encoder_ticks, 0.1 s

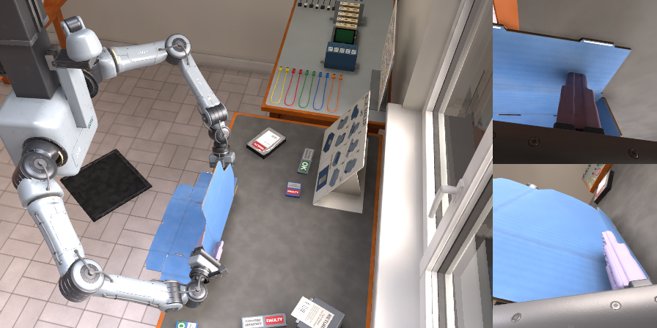R joints 56 53 -98 73 22 63 -61, 532 -202 886, 14 99 0, 65 -9 -76, 60. L joints 87 37 -125 89 -29 8 49, 528 147 769, 12 -43 -89, 99 -6 15, 0. Torso joints 382. Base. Camera 729 -1125 2310, -6 67 -74, 100 9 0
2683,2655,935,2880,2297,2760,1357,60,3043,2469,629,3065,1718,2144,2603,0,382,0,0,2048

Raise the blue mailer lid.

2701,2692,869,2952,2346,2724,1212,60,3033,2464,627,3059,1725,2138,2601,0,382,0,0,2048
